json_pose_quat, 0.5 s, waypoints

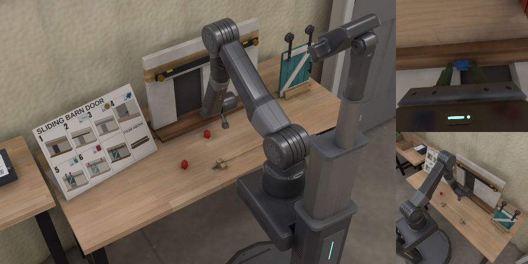R 654 -4 35, 71 5 -71, -8 100 -1, 42. Base. Camera -846 714 1430, 68 -30 -67, -44 -90 -4
{"arm": {"position": [0.654, -0.004, 0.035], "rotation": [0.382, -0.038, 0.923, 0.011], "gripper": 0.042}, "base": [0.000, 0.000, 0.000]}

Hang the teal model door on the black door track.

{"arm": {"position": [0.610, -0.064, 0.067], "rotation": [0.373, -0.019, 0.927, 0.023], "gripper": 0.035}}
